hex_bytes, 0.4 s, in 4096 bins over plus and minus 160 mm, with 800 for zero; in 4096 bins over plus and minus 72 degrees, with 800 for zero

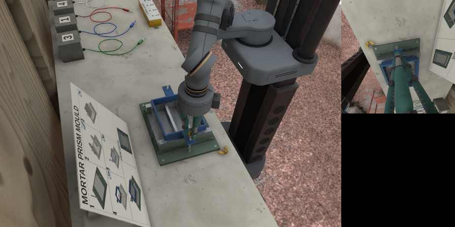R 78 766 565, 0 100 0, -62 0 -79, 19. Base. Camera 894, 1 77 64, 100 -1 0

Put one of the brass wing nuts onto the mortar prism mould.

80080584E800800800FFF800800800
